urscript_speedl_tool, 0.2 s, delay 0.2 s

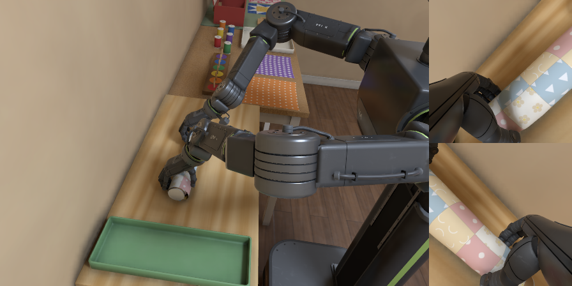R -25 630 784, -2 100 2, -100 -2 6, 45, tips 13 5 105, 18 64 105, 4 63 105, -11 60 103, -23 59 92. L -51 634 593, 12 99 -4, 98 -13 -18, 55, tips 13 -6 104, 18 -73 105, 3 -73 105, -10 -73 102, -23 -75 92. Base. Camera 661, 4 63 77, 100 -7 0

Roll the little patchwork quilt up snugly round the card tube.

speedl(in_tool([0.004, -0.001, -0.002, -0.10, 0.00, 0.02]), a=5) # right
rq_move(158) # right
set_thumb([-0.001, -0.038, 0.005]) # right
set_index([0.000, 0.042, 0.005]) # right
set_middle([0.001, 0.032, 0.002]) # right
set_ring([0.002, 0.044, 0.003]) # right
set_little([0.000, 0.042, 0.003]) # right
speedl(in_tool([0.002, 0.001, 0.002, -0.14, 0.02, 0.01]), a=5) # left
rq_move(159) # left
set_thumb([0.002, -0.010, -0.001]) # left
set_index([0.000, -0.009, 0.000]) # left
set_middle([0.000, -0.019, -0.001]) # left
set_ring([0.000, 0.000, 0.000]) # left
set_little([0.001, 0.005, 0.001]) # left
set_base([0.000, 0.000, 0.00])
